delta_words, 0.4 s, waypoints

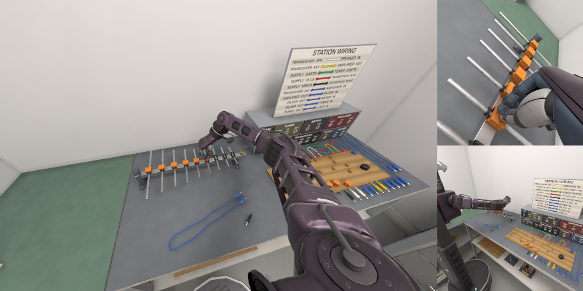R -59 500 480, 0 100 1, -96 0 -27, 0, tips 12 37 105, 20 43 105, 5 42 105, -8 35 51, -18 34 46. Base. Head -28 42. Camera 1453, 0 67 74, 100 0 0

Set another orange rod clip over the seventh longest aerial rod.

R right 10 up 31 away 1 tipnear 1 cw 11t501500499i501502500m500502499r500500501l500500501 B500500500 E501500
